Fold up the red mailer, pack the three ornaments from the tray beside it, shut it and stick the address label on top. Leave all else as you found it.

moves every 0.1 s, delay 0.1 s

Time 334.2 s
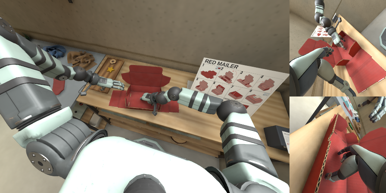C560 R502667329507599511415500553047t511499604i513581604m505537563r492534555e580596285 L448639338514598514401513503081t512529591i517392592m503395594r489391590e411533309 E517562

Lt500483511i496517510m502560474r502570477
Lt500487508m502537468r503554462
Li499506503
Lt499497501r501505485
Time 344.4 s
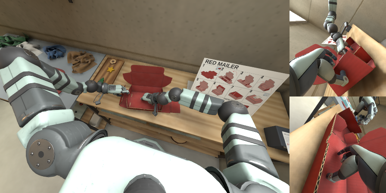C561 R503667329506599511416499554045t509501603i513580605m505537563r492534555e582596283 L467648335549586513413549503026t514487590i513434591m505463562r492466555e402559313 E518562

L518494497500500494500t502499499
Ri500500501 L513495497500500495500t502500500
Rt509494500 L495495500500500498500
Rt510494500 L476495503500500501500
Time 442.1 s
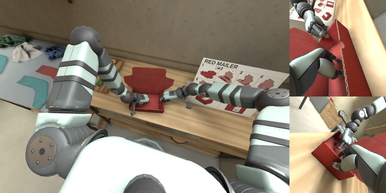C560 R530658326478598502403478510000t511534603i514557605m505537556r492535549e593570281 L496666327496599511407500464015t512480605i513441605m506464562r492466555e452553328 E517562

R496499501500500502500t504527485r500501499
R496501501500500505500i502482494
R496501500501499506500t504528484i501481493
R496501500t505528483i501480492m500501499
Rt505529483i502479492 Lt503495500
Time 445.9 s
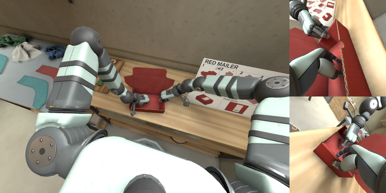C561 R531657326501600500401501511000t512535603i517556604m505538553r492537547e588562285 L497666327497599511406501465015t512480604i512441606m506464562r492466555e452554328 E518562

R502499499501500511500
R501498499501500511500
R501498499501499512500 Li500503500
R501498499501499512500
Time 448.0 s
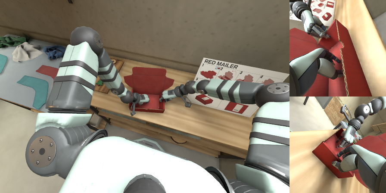C560 R530657327492600501401492511000t513535603i515556603m505538552r492537547e591566284 L496666327497599511407501464015t512480604i512441605m506464562r492466555e452553328 E517562

R500510498498500488500
Ri503474489
hold
hold
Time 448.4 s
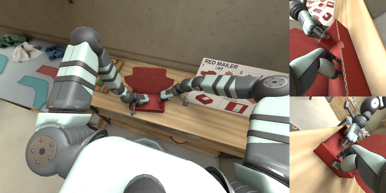C560 R530658327503600500401503510000t512533603i514555603m505538552r492537547e586561287 L496666328497599511407501464015t513479604i513441606m506464562r492466555e452554329 E518562

hold
R503512499499500499500
R503514499499500500500 Li501503499
R503515499499501501500 Lt503495499
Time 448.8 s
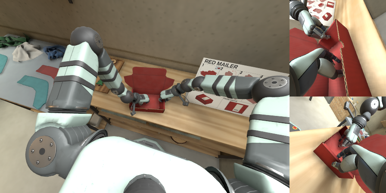C560 R530658327501600500400501510000t512533603i514555602m505538552r492537547e586562287 L496666328497599511407501464015t513479604i513441606m506464562r492466555e452554329 E518562

R503517499499501501500
Lt503496500
hold
Li501504500
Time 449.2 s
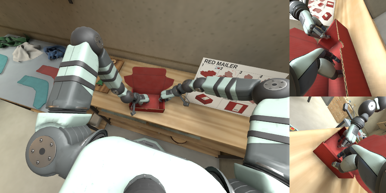C560 R530658328497600501401497510000t512533603i514555602m505538552r492537547e588564286 L496666328496599511407501464015t512479604i513440605m506464562r492466555e452554329 E517562

hold
Lt504497500
Li501504500
Rt506532481i503477492 Li501504500
Rt505528484i502481494
Rt504525487i501484496 Li501504500
Rt503523489i500486497
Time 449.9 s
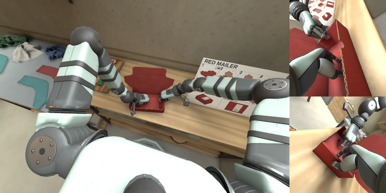C560 R530658328498600501401497510000t513534603i514556603m505538552r492537547e588564286 L496666328496599511407501464015t512480604i513441605m506464562r492466555e452554329 E518562

Rt503521490i502487497 Lt503497500
Rt503520491i501488497
Rt502519491i500488497
Rt503518492i501489498
hold
Ri501489498
Rt502517493
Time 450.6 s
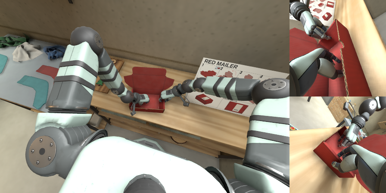C560 R530659328498600501401498510001t513534603i514558604m505538552r492537547e587564286 L496666328497599511407501464015t512480605i513442606m506464562r492466555e452554329 E517562

Rt503521491i502485496 Li500503499
Rt505531481i504473489
Rt505533480i504472488
Rt506536478i505469486
Li501502500
R502510498499500499500 Lt504498500
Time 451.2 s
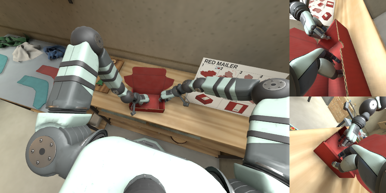C560 R530659328498600501401498510000t512534603i513557603m505538552r492537547e587564286 L496666328496599511407500464014t512479604i512442605m506464562r492466555e452553329 E517562

R502508498499500501500
R502506499499501502500
R502503498499501503500
R501504498500501507500 Li500501500
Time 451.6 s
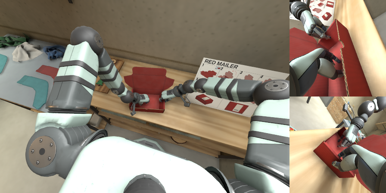C560 R531658327494600501401494510000t512536603i512558604m505538552r492537547e589564285 L496666327496599511407500464014t513480604i513442605m506464562r492466555e452553328 E517562

R501504499501500513500
R502504499501500516500
R502505499501500516500
R501504499501500516500t506533478i506467484
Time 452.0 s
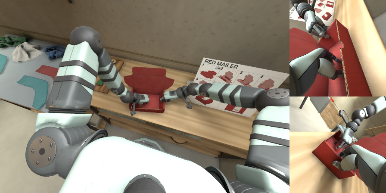C560 R531659326476597502403476510000t512537603i512559605m505538552r492537547e594570281 L496666327496599511407500464014t512480604i513443605m506464562r492466555e452553328 E517562

R500504499501500516500 Li500500501
R499504500501500510500t506531480i506465483
R498503499500500504500 Li500499501
hold
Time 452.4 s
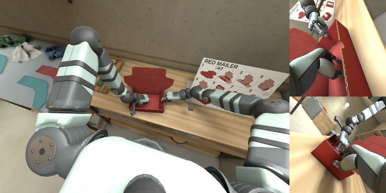C560 R531659326460591504409460509000t512539602i514560605m505538552r492537547e597579277 L496666327496599511407500464015t512481604i513444605m506464562r492466555e452553328 E517562

hold
L496503499i500497500
L496497500499502501500
Rt506529481i505464481 L498495501497508500500
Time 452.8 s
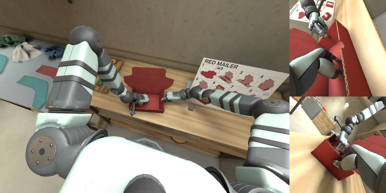C561 R531659326459591504409459509000t512539602i514561605m505538552r492537547e597579277 L495665326496599511406500465013t515479604i513442605m506464562r492466555e452553327 E517562

L500494502496514499500t498501500
Rt506527482i505463481 L501496503495516498500t497502500
L502498504495517498500i500501500
L502500504495518499500
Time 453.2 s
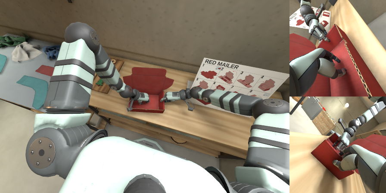C561 R531659326459591504409459509000t512540602i514561605m505538552r492537547e598579276 L496664327499600505401500484014t514479604i513441605m506464562r492466555e450550326 E517562

L502500503495517499500
L501500502496510499500
L500500500
L500500499500500500500
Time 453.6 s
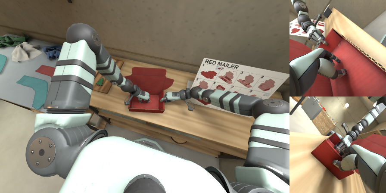C561 R531659326459591504409459509000t512540602i514561605m505538552r492537547e597579276 L497664328500600499400500503015t513480604i513441605m506464562r492466555e451551326 E517562

hold
hold
Lt512496500i500490500m499500505r500500501
Rt506527483 Lt533480494i501472497m498491527r500501513
Lt542463481i504452487m496455543r497479540
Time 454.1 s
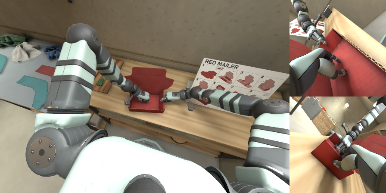C561 R531659326459591504409459509000t512540602i514561605m505538552r492537547e598579276 L497664328500600499400500503015t515479605i513440605m505464563r492466555e451551326 E517562

Lt532450468i508453481m498418525r494436540
Lt504448462i508466480m500417497r494417517
Lt489464472i506484487m502447480r496430488
Lt487483488i503492492
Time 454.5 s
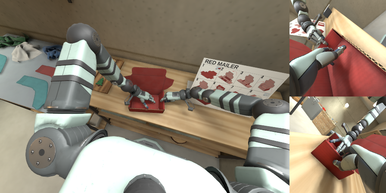C561 R531659326459591504409459509000t512540602i514561605m505538552r492537547e598579276 L497664328500600499400500503029t561431575i519387589m502392601r486413602e451551326 E517562

Rt507526484 Lt492495497m500494494
Lm500498498r500496496
L500502498
L501504497500501500500
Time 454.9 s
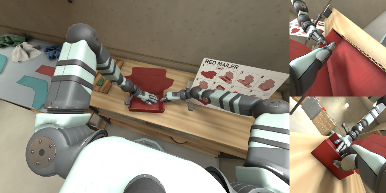C561 R531659326459591504409459509000t513539602i514561605m505538552r492537547e598579276 L497664328500600499400500503025t547413563i522379581m503371586r485379583e451551326 E517562

L502505497501501500500
L502505497501501500500
L502505497
L502504497
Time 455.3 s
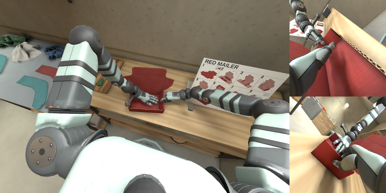C561 R531659326459591504409459509000t513539602i514561605m505538552r492537547e598579276 L498666328500600500400500504025t546413562i522379581m504371586r485378582e452553327 E517562

L502504497501501501500
L503503497
L505502498
L506501498
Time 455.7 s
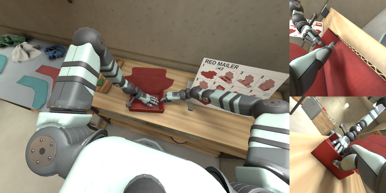C561 R531659326459591504409459509000t513539602i514561605m505538552r492537547e598579276 L499668327499600501400499505025t546413562i522379581m504371586r485378582e454554327 E518562

L507500498
L507500498m500499499
L508500499
L508500499m501498498
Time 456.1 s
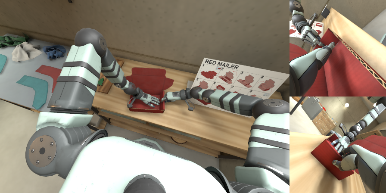C561 R531659326460591504409459509000t513539602i514559605m505538552r492537547e598579276 L501668327500600501400500504025t546413562i522379581m503373587r485378582e455555327 E518562

L508500498m500498497
L508499498
Rt506528484i506467481 L507499499m500499499
L507498499m500499498
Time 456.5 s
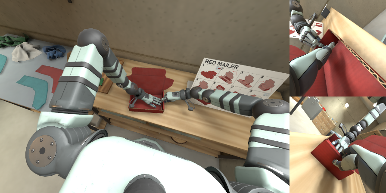C561 R531659326459591504409459509000t513540602i514555604m505538552r492537547e598579276 L503668326500600501400500505025t546413562i522379581m504373587r485378582e457555327 E517562

L506499499
Rt506529482 L506500499m500496495
L504500499m500493493
Lm499491491
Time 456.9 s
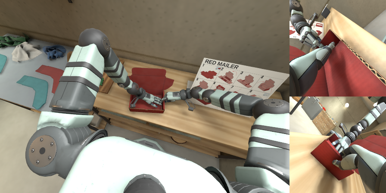C561 R532659326460591504409459509000t513539603i513555604m505538552r492537547e598579276 L505668327500600501400500504022t546413562i522379581m504377591r485378582e458555327 E518562

Lm499490490
Rt506526485i505471484
Rt506521489i505475488 L505500499m499490489
Rt505517492i503478490 L506500499m500490488
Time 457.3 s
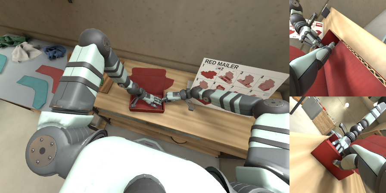C561 R532659326460591504409460509000t513539603i514555604m505538552r492537547e598579276 L505668326500600501400500504023t546413562i522379581m504376591r485378582e458555327 E517562

R497504498t505515494i503481493 L507499499m500489487
R497506499t504514494i503484494 L507499499m500489486
R497507499t504513495i503485495 Lm500490488
R497508498i501486495 Lm500489487
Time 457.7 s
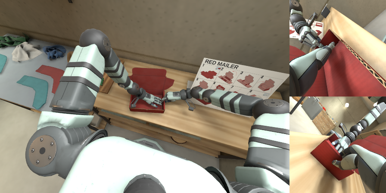C561 R532659326460591504409459509000t513539603i514555604m505538552r492537547e598579277 L505668327500600501400500504023t546413562i522379581m504376592r485378582e458555327 E517562

Rt501516493i501488497 L507499499m500488484
Ri501489497 Lm500487483
Rt502515493 Lm500487482
Rt502514494 Lm500486482
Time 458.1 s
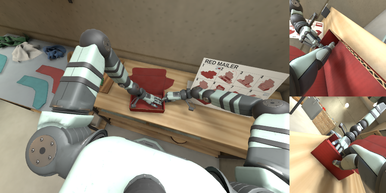C561 R532659326459591505409459509000t512539603i513557604m505538553r492537547e598579277 L505668327500600501400500504023t546413562i522379581m503376592r485378582e458555328 E517562

Lm500486480
R496509498
R496510498
R496511498 Lm500484478
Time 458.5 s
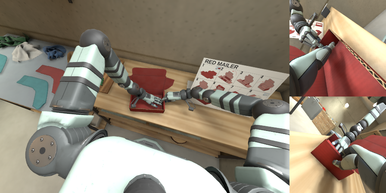C560 R532659326459591505409459509000t513539603i513557605m505538553r492537547e598580277 L505668327500600501400500504023t546413562i522379581m503376590r485378582e458555328 E518562

R496512498 Lm500484478
Lm501483477
hold
Lm501484477
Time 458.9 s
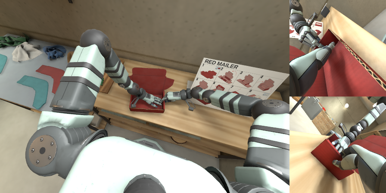C560 R532659327459591505409459509000t513540603i513557605m505538553r492537547e598580277 L505668327499600501400499504023t546413562i522379581m503375589r485378582e459555328 E517562

Lm501484476
R496512498
R496513498 Lm501484475
R496514498 Lm501484474
R496516498 Lm501484475
Lm501484474
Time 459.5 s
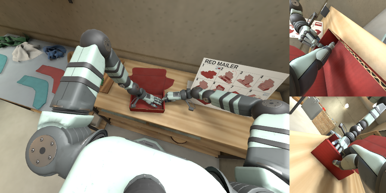C560 R532660327459591505409458509000t513540603i513557605m505538553r492537547e598580277 L505669327499600501400499504024t546413562i522379581m503374589r485378582e459555328 E517562

R496516498i502488497
Lm502483472
Lm502484474
Lm502484473
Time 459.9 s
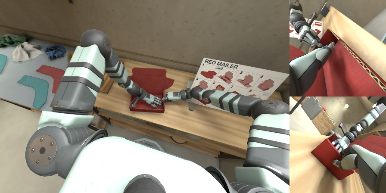C560 R532660327458591506410458508000t513540603i514557605m505538553r492537547e598580277 L505669327498600501400498504024t546413562i522379581m503373589r485378582e459556328 E518562

R496515498t503519491i502482494m500499500r500499501 L508496499m502483471
R496512498t505530481i504470486 L503495500m502483470
R496508498t506533477i505467483 L498494500m502483470
R495504498 L494492501m502484470
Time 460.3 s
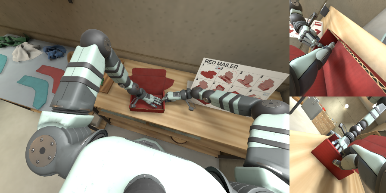C560 R532660327458591505410458509000t513541603i514557605m505538554r492536547e598580277 L504669327498600501400498504025t546413562i522379581m503372587r485378582e458555328 E518562

R493502498499501499500m501500499r500500499 L491491502501500498500
R489502499499504500500 L487490505503496498500
R486502500499507500500 L483489508504491499500m500493481e479492500
R486503499499508500500e500507498 L481487511506489498500m498495489e477490499
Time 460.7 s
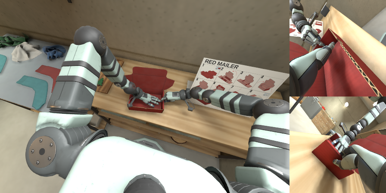C561 R530659326459591506410459511000t513542602i513557605m506538553r492536547e598579276 L499667327498600502400498502030t546413562i522379581m507362573r485378582e454552326 E517562

R488505498499508499500t505529479e500508498 L480486513507488498500m498496491e478491498
R488502501500508500500i506465482 L479490511506488499500m498506512
R489502501500507500500 L482493510504490499500m498510519
R493502501 L489496506m498511519
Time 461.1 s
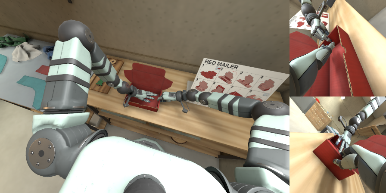C561 R525660327460591510411459522000t513543602i513558605m506538553r492536547e598581276 L491662333497599510401499485031t546413562i522379581m506359566r485378582e446548326 E517562

L496499501501498500500m499508512
hold
hold
Lt501500501i500501501
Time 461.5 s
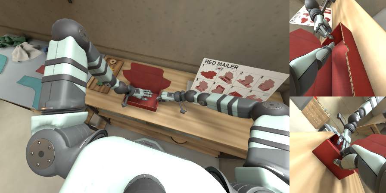C561 R523660328461591511412459525000t513543602i514558605m506538553r492536547e598581276 L488661334497599512402500480026t546413562i522379581m504370585r485378582e444548326 E518562

L499500500t512510506i499505506m500504504r500501501
Lt519532520i497516514m500513511r501506506
Lt508557534i496523518m500527517r503516513
Lt477575537i497523516m499529515r503520515
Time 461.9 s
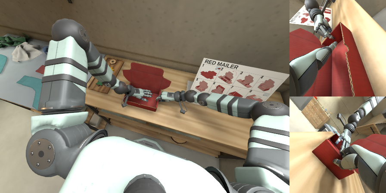C561 R523660328461591512412459525000t513543602i514558605m506538553r492536547e598582276 L488661335497599512402500480030t557422569i521385587m504375590r485380584e444548326 E518562

Lt451571524i498515509m499527509r503519512
Li499510505r502515507
Lt473524498r501512505
Lt489509497
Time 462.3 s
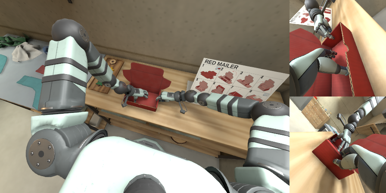C561 R523660328461591512412459525000t513543602i514558605m506538553r492536547e598581276 L488661335497599512402500480081t524501606i518407603m503408605r489402599e443548326 E517562

R499500499t503521488i503475491 Lt495498500i500504501m500503500r500506501
R499497499t501505498i501494499 Lt497492501i500506501m500506500r500507500
R499495499t500499500i499500500 Lt499489501i500509501m500509500r500509500
Ri499501500 Lt500488500i500510500m500510500r500510500
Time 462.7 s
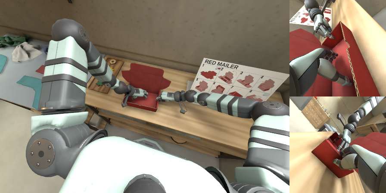C561 R523659327461591511412459525000t513542602i516558605m506538553r492536547e598581275 L488661335497599512402500480080t513506604i518414605m503413605r489412602e443548326 E517562

R499496499499501499500t501500500i499500500 Lt500490500i500510500m500511500r500511500
R496491500498501494500t501500500i499500500 Lt500496500i500505500m500507500r500510500
R494486501497502489500t501497500i499503500 Lt500497500i500505500m500505500r500505500
R493482501497502487500t501487500i499508499m500499504r500499503 Lt500497500i500502500m501500500r500504500
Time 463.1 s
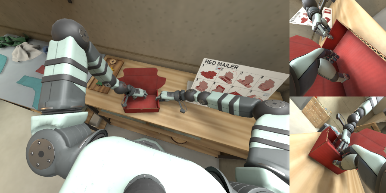C561 R522657328464593510411463526000t512539603i514561605m506538553r492536547e598578276 L488661334497599512402500480056t513494604i518425605m503425605r489425602e443548326 E518562

R494481500496501487500t501476500i499512499m500499506r500498505 Lt500489499i500505500m500501500
R495478500497500488500t500478501i499508500m500499506r500498507 Lt500499500i500502500m500502500
R498479500496502491500t500486501i500503500m499500505 Lm500503500
R504485498494508497500i500499501m499500504r500500504
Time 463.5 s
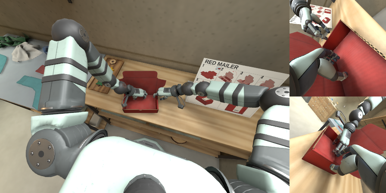C561 R521649328482598506406481529021t513521604i513571605m506537558r492534551e594565280 L488661334497599512402500480047t513487604i518429605m503427605r489429602e444548325 E518562

R510492497492514502500i500497500
R513496496492516505500i500497500e517506487
R513496496492516506500i500497500e516509487
R512496496491516506500i500497500e514507488
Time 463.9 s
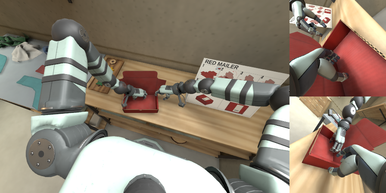C561 R524645327481598498413484546025t513515604i513569605m505537562r492534555e597562277 L488661334497599512402500480050t512491604i518429605m503429605r489429602e444548325 E518562

R512496495491517505500i500497500e514505487 L500501499
R512496495491516505500i500497500 L499505500500501500500
R512496496492516505500i500497500 L499509501500502500500
R512496496492516505500 L499511502500502500500
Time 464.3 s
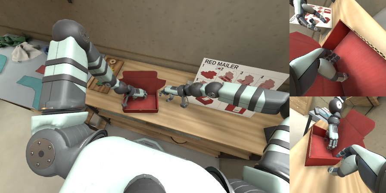C561 R529643326472596491428485568024t513515604i513566605m505537562r492534555e603564271 L488662335497599512402500481050t512492604i518429605m503429605r489429602e444548326 E518562

R512496496492516505500 L500511502500502500500
R512496495491516506500 L500511502500502500500
R511496496492515505500 L499509501501502500500
L497509501
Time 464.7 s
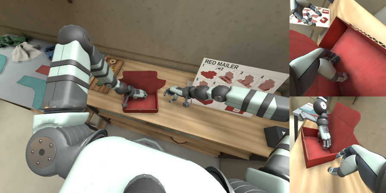C561 R534642324462592488447489584023t513515604i513564605m505537562r492534555e608565265 L489666336499599512401501484049t513492604i518431605m503429605r489429602e444552327 E517562

hold
R499501502500500500500 Li500497501
R499500501 Li501496501
L496509501500500501500
